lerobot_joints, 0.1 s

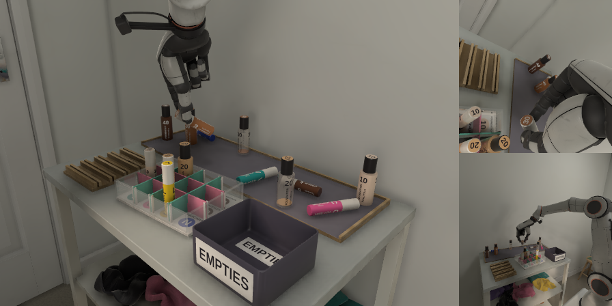R joints -1 9 93 16 65 -93, 644 121 976, 13 -7 -99, 50 87 1, 6, tips 22 47 176, 22 85 178, 10 64 89, -14 61 80, -31 59 72. Torso joints 348. Base. Camera 115 -455 1200, 71 60 -38, 65 -76 1
{"j1.pos": -1.3, "j2.pos": 8.5, "j3.pos": 93.2, "j4.pos": 16.3, "j5.pos": 64.8, "j6.pos": -93.3, "grip.pos": 5, "thumb_x.pos": 21.6, "thumb_y.pos": 47.2, "thumb_z.pos": 176.3, "index_x.pos": 22.2, "index_y.pos": 85.5, "index_z.pos": 177.9, "middle_x.pos": 9.6, "middle_y.pos": 63.9, "middle_z.pos": 88.8, "ring_x.pos": -14.1, "ring_y.pos": 61.2, "ring_z.pos": 79.6, "little_x.pos": -31.1, "little_y.pos": 59.3, "little_z.pos": 72.0, "t1.pos": 347.9, "forward.pos": 0.0, "left.pos": 0.0, "turn_left.pos": 0.0}

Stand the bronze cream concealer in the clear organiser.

{"j1.pos": 2.1, "j2.pos": 11.9, "j3.pos": 88.5, "j4.pos": 14.6, "j5.pos": 75.8, "j6.pos": -92.8, "grip.pos": 0, "thumb_x.pos": 22.5, "thumb_y.pos": 58.0, "thumb_z.pos": 173.4, "index_x.pos": 23.9, "index_y.pos": 75.0, "index_z.pos": 174.9, "middle_x.pos": 9.5, "middle_y.pos": 63.9, "middle_z.pos": 88.7, "ring_x.pos": -14.5, "ring_y.pos": 60.8, "ring_z.pos": 79.8, "little_x.pos": -30.4, "little_y.pos": 58.8, "little_z.pos": 72.4, "t1.pos": 347.9, "forward.pos": -0.1, "left.pos": 0.0, "turn_left.pos": 0.0}
